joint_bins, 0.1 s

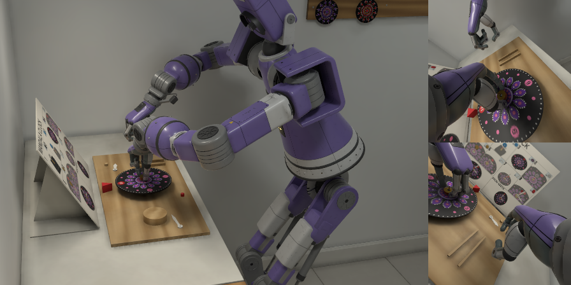R joints 48 75 -41 122 49 -52 35, 449 -277 87, 0 0 -100, 97 26 0, 13, tips 17 27 106, 17 67 108, 6 44 74, -10 40 66. L joints 94 22 -90 90 81 -48 -17, 467 -76 58, 0 2 -100, -14 99 2, 25, tips 15 -27 124, 24 -67 126, 6 -67 125, -10 -41 59. Torso joints 443. Base. Camera 727 1611 921, -26 -88 -40, -96 27 3

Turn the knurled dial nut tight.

128 128 128 128 128 128 128 35 128 128 128 128 128 128 128 128 128 128 128 128 123 129 131 140 90 117 183 68 128 128 128 128 128 128 128 127 128 128 128 130 128 128 128 128
